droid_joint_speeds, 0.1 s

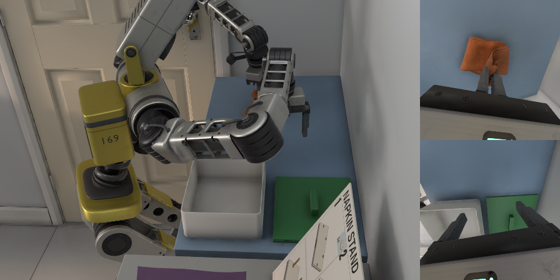R joints 127 54 -106 118 -64 93 -14, 357 -204 147, 0 1 -100, 97 -24 0, 110. L joints 122 29 -116 108 -78 80 -151, 432 130 79, 16 17 -97, 66 71 23, 7. Torso joints 267. Base. Camera -84 -1292 936, 19 81 -56, 96 -28 -8

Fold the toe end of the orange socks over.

[0.00, 0.01, 0.00, 0.01, 0.00, 0.00, 0.00, 0.00, -0.18, -0.14, -0.10, 0.13, -0.26, -0.15, 0.30, 0.93, 0.000, 0.000, 0.000, 0.00]
